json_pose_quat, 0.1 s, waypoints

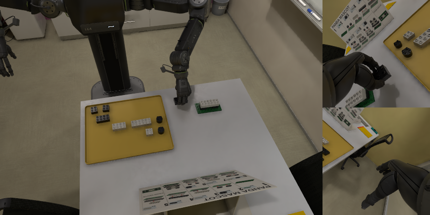R 408 -352 1057, 0 0 -100, 100 0 0, 81, tips 13 -10 103, 18 89 104, 3 90 105, -11 90 102, -24 88 86. L 551 326 841, 0 0 -100, -100 -2 0, 27, tips 12 -19 104, 20 -58 105, 5 -58 105, -8 -35 48, -18 -34 44. Base. Camera 1183 98 1709, -57 12 -81, 20 98 1
{"right": {"position": [0.408, -0.352, 1.057], "rotation": [0.001, -0.707, -0.707, 0.000], "gripper": 0.081, "thumb": [0.013, -0.010, 0.103], "index": [0.018, 0.089, 0.104], "middle": [0.003, 0.090, 0.105], "ring": [-0.011, 0.090, 0.102], "little": [-0.024, 0.088, 0.086]}, "left": {"position": [0.551, 0.326, 0.841], "rotation": [0.002, 0.714, -0.700, 0.000], "gripper": 0.027, "thumb": [0.012, -0.019, 0.104], "index": [0.020, -0.058, 0.105], "middle": [0.005, -0.058, 0.105], "ring": [-0.008, -0.035, 0.048], "little": [-0.018, -0.034, 0.044]}, "base": [0.000, 0.000, 0.000]}

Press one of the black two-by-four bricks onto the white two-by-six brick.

{"right": {"position": [0.409, -0.352, 1.057]}, "left": {"position": [0.556, 0.398, 0.849], "rotation": [0.002, 0.724, -0.689, 0.000], "gripper": 0.013, "thumb": [0.014, -0.034, 0.101], "index": [0.019, -0.052, 0.103], "middle": [0.005, -0.050, 0.103]}, "base": [0.000, 0.000, -0.001]}
